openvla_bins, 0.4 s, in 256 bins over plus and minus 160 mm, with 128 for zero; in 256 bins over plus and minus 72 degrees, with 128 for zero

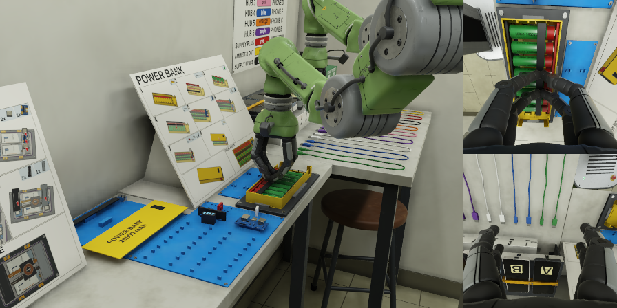R 225 -150 1361, -3 95 31, -32 29 -90, 126, tips 18 -74 147, 18 74 147, -18 74 147, -18 -75 146. L 94 44 1083, -3 95 31, -91 -16 38, 0, tips 18 6 146, 18 -5 145, -18 -5 146, -18 7 145. Base. Camera 420, 3 -95 -31

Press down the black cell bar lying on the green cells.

128 128 127 128 128 128 255 128 128 128 128 128 128 128 128 128 128 128 128 128 127 127 128 128 128 18 128 133 129 128 120 130 128 120 130 128 134 130 128 128 128
